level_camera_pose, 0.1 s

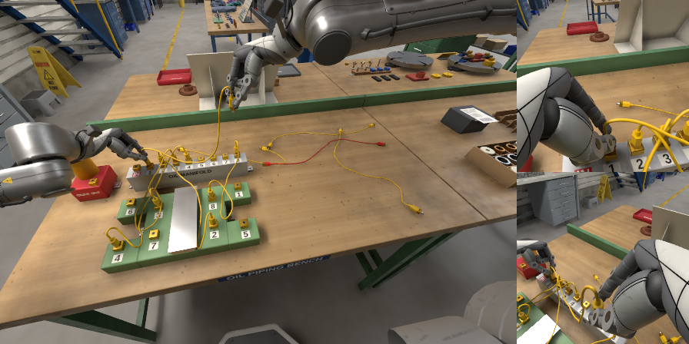R -55 213 433, -43 86 -28, -54 0 84, 1, tips 16 37 134, 19 62 137, 7 48 67, -11 47 60. L -352 409 465, 48 85 21, 32 6 -95, 0, tips 17 -41 133, 18 -59 135, 7 -48 70, -11 -46 62. Base. Head -9 46. Camera 533, 0 72 70, 100 0 0
R486553358457586472446500584001t500500500i500500500m500500500r500500500 L412602366548585521532506405000t500500500i500500500m500500500r500500500 B500500500 E500500

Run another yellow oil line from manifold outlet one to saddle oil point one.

R486553359457586472446500584000t509520493i502479492 L412606366548585521532505405000t500492498i502509497m500499499r500499498
